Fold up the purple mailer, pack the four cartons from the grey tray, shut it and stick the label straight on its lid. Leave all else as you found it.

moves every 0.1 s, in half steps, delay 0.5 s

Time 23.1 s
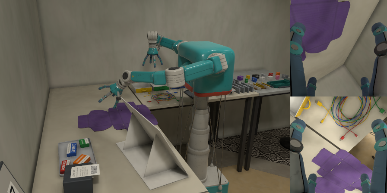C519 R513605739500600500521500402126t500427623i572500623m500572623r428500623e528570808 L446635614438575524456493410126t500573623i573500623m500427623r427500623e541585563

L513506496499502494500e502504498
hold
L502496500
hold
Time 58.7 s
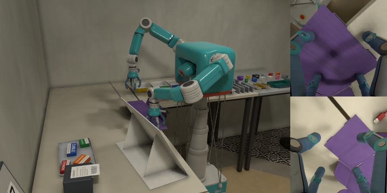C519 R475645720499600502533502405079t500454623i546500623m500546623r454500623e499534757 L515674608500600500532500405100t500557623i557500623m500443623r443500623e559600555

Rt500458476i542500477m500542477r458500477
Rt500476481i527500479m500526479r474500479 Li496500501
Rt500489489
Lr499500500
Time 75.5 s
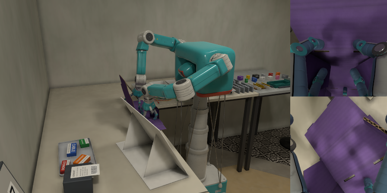C519 R483664696482587545527548417126t500414615i587500614m500580618r405500609e501552702 L506669634503596528447525419065t500539623i539500623m500461623r461500623e551600564

L496478493497496503500m500496500
L489456480496492507500
L485442471495490509500m500497500
L489438464495486509500
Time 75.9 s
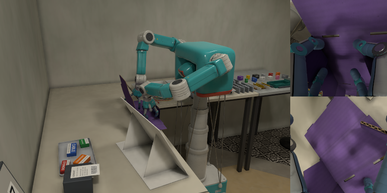C519 R483664696482587545527549417126t500414615i588500613m500580618r405500609e501552702 L510668643515594532441534427064t500540623i539500623m500462623r460500623e546602571

L506456439499474512500m500499500e540464436
L528484414502460517500m500501500
L544500406507450521500m500502500
L549502418511450520500
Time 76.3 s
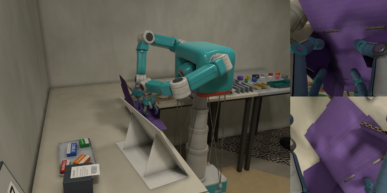C519 R483664696482587545527549417126t500414615i588500613m500580618r405500609e501552702 L508660640509595530443530423067t500540623i539500623m500459623r460500623e547597567

L532500453509470513500
hold
L498500499
hold
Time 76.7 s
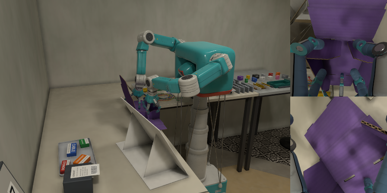C519 R483664696482587545527549417126t500414615i588500613m500580618r405500609e501552702 L513655623488594531464525410067t500540623i539500623m500459623r460500623e562592550

hold
hold
hold
L498500499
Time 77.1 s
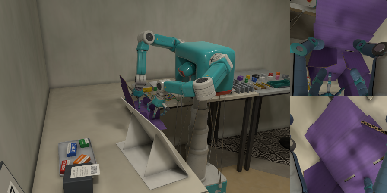C519 R483664696482587545527549417126t500414615i588500613m500580618r405500609e501552702 L516655617478592533475527407066t500540623i539500623m500460623r460500623e572592544

hold
hold
hold
L522512487505474512500t500507500i507500500m500494500r494500500
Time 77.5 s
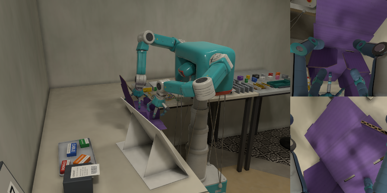C519 R483664696482587545527549417126t500414615i588500613m500580618r405500609e501552702 L517655617479592533474527407066t500540623i539500623m500460623r460500623e572592544

L547526473512450526500
L558530468514442531500
L557528472516442531500m500497500r497500500
L555528474514442531500
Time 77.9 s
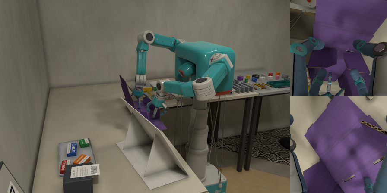C519 R483664696482587545527549417126t500414615i588500613m500580618r405500609e501552702 L516655617479592533474527407066t500540623i539500623m500460623r460500623e572592544

L554528471514442531500
L554530469514442531500
L554530471514442531500
L553530473514442533500
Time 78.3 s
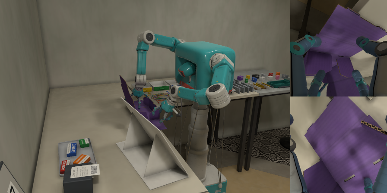C519 R483664696482587545527549417126t500414615i588500613m500580618r404500609e501552702 L527662611448581526507535406078t500546623i546500623m500455623r455500623e594604538

L551534474510444532500
L531552486505454528500
L507570498499466525500
L489578501495476517500e514562576
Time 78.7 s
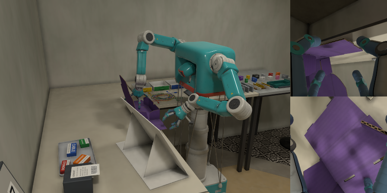C519 R483664696482587545527549417126t500414615i588500613m500580618r404500609e501552702 L539668605424564506536550421079t500546623i546500623m500454623r454500623e622621544

L480572499494482513500e490550559
L467546493498490508500
L459516489
L470482488500502500500
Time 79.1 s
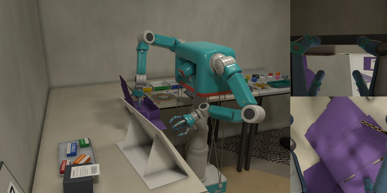C519 R483664696482587545527549417126t500414615i588500613m500580618r404500609e501552702 L545678601414546480548563439079t500546623i546500623m500454623r454500623e642636563

L486456490500506500500
L489440493500514500500
L485434494499524498500
L482430497500534494500e471436417
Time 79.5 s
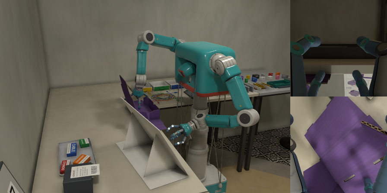C519 R483664696482587545527549417126t500414615i588500613m500580618r404500609e501552702 L539689599413540472549565442079t500546623i546500623m500454623r454500623e638643571

L478426506501544490500e452414402
L471430515500558484500
L466436520499570479500
L466446520495566480500m500498500e412376428
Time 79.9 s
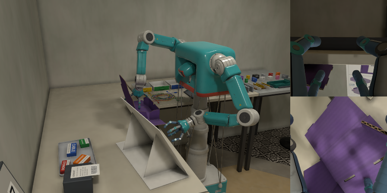C519 R483664696482587545527548417126t500414615i588500614m500581618r405500609e501552702 L536678598411541481543564436079t500546623i546500623m500454623r454500623e637637562

L469458523493556481500e420404457
L472464526493550481500e420418474
L472468526492548483500e415418483
L472472528492546485500e408418494
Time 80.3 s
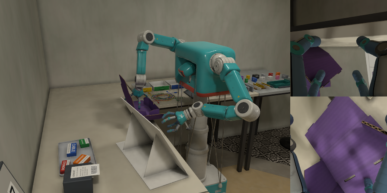C519 R483664696482588545527548416126t500414615i587500614m500581617r405500610e501552703 L530663601416551519520560423078t500546623i546500623m500455623r454500623e622614541

L471474529489542487500m500498500e406420503
L473476532487542486500m500497500e400422516
L470476535483544485500e395420527
L464476542481548486500e399446535
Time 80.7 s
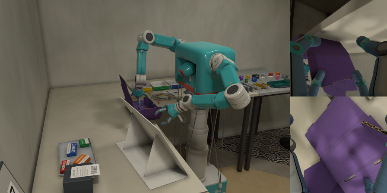C519 R483664696482588545527548417126t500414615i587500614m500581617r405500610e501552703 L525656607437563545494554416078t500546623i546500623m500455623r454500623e604594534

L464478548478550488500e408478539
L468480556480542488500e415492545
L473482561486524492500e425490548
L477490560487510494500
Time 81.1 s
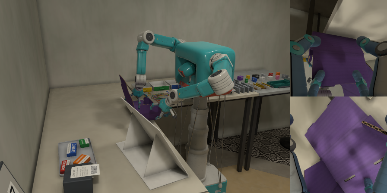C519 R483664696482588545527548417126t500414615i587500614m500581617r405500610e501552703 L519651614460573555472548417079t500546623i546500623m500454623r454500623e583577537

L481502553485502496500
L484512543483500495500
L486524536485498496500m500498500
L486530527486498496500
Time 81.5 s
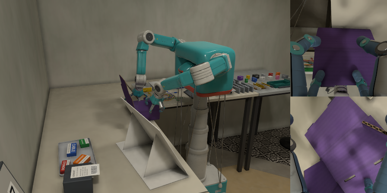C519 R483664696482587545527548417126t500414615i587500614m500581617r405500610e501552702 L513648625483583552452539422080t500546623i546500623m500453623r454500623e564573547

L491534518487498494500
L492532512486500496500
L494530507485500496500
L498524501487500494500
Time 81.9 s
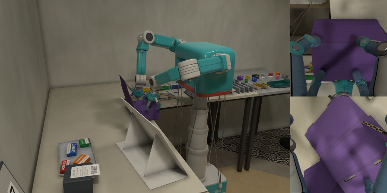C519 R483664696482587545527548417126t500414615i587500614m500581617r405500610e501552702 L509651635486590542452531418079t500546623i546500623m500454623r454500623e552572557

L498512499493500496500m500501500
hold
hold
L505512497486500496500t500497500i497500500m500503500r503500501
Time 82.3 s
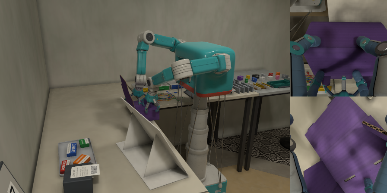C519 R483664696482587545527549417126t500414615i587500614m500581617r405500609e501552702 L508657637489593534452525416081t500546623i546500623m500452623r454500623e547574563

L509524496477502492500t500495500i495500500m500505500r505500500
L507530496475502491500t500495500m500505500r505500500e474496543
L506532493475500491500t500495500i495500500m500505500r505500500
L506538491476500489500t500495500i495500500r505500500
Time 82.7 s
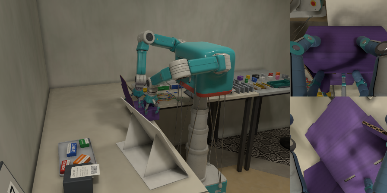C519 R483664696482587545527549417126t500414615i587500614m500581617r405500609e501552702 L508659637490595530453522415080t500546623i546500623m500453623r455500623e545574566

L508546488478500490500t500495500i495500500m500506501
L509552484478500490500t500500499i499500500
R496500499500500500500 L496500499500500500500
hold
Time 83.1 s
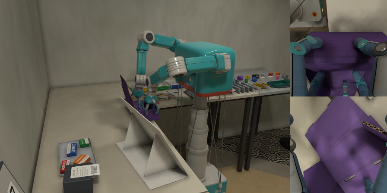C519 R483664696482587545527549417126t500414615i587500614m500581617r405500610e501552702 L508662637494599515453511413074t500541623i542500623m500454622r455500622e540572574

Lm500501501
Ri496500502r504500503 L502504501494500498500t500500501i499500500m500500501r505500501
Rr505501504
Ri497501502r505501504 L502504499i499500500
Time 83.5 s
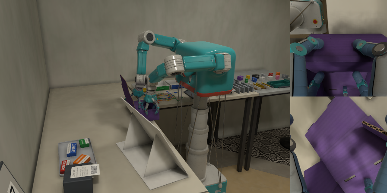C519 R483664696481588544526548416126t500414615i587500614m500584616r406500610e501552702 L508661637495599511453508412074t500541623i541500624m500454622r455500622e539572575

Ri500501501r506501505 Li499500500r505500500
Rr506501505
R504504499501502496500r507501505 L503502497502500499500t500506500i505500500m500499500r496500500
R511510497506506493500i497501501r506501505 L502494494512500501500i506500499
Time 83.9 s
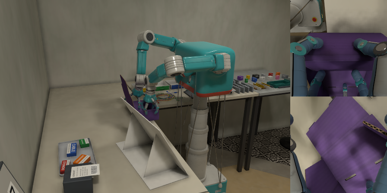C519 R482664695481587545526549417126t500414615i585500614m500587614r408500612e501552702 L507662637495599511453507412073t500541623i542500624m500455623r457500623e539572576

R516514496507508491500r506501505 L500488492520500503500t500506499m500498500r495500500
R515514498505504491500i499500501r507501506 L498482491524502504500t500502499
R513514499r510500507 L498482493520502503500t500499500
R511512499508498494500 L497490495510500503500t500499500i499500500
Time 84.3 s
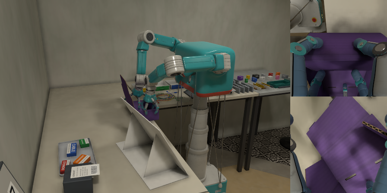C519 R482664695481587545526549416126t500414615i587500614m500587614r407500612e501552702 L507661637495599512452508412074t500542623i543500624m500455623r457500623e539572575

R511510499512498495500 L500496500504500501500i498500500r501500500
R511510499514498495500r508500506 L500498500i497500500m500501500
R511510499515498498500
R511510499515498498500 Li496500500r502500500
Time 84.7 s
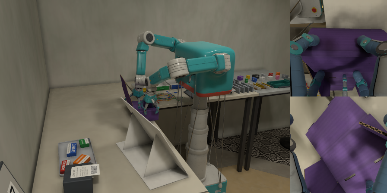C519 R483664694484587547523550416126t500414615i587500614m500586615r406500610e501553701 L507659636492596527451520415081t500547623i549500623m500453623r452500623e544574567

R510510501517498498500 Lt500499500
R510510501519498499500 Li496500501
R510512501516498500500 Li496500501r502500500
hold
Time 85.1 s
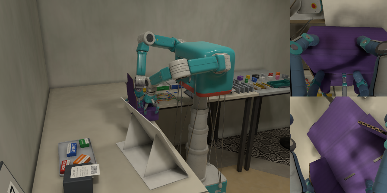C519 R483663694484585551522553418126t500414615i587500615m500584616r417500619e502554700 L507658636492595529451521415081t500547623i549500623m500453623r452500623e545574566

Li496500500r502500500
Li496500500
Li495500500r502500500
hold
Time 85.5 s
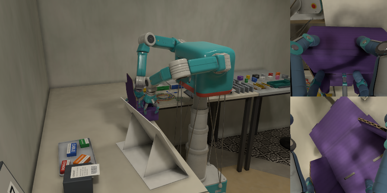C519 R484662693483582555521558421126t500414615i587500615m500584616r419500620e503555698 L507658636492595529451521415080t500546623i548500623m500453623r453500623e545574566

hold
hold
L503514497488502497500t500495500i499500499m500505500r506500500
L505530495477504494500i500500499r505500500e475498539
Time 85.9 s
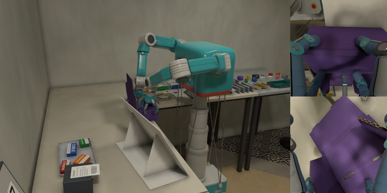C519 R484662693483581555521558421126t500414615i587500615m500584616r419500620e503555697 L507658636492596528451521415079t500546623i547500624m500453623r453500623e545574566

L505532497475504491500t500495500i502500500m500505500r505500500e474498543
L504528495477502492500t500495500m500505500r505500500
L504526495481500495500t500495500m500505500r505500500
L503524497483500495500t500495500m500499500r500500501
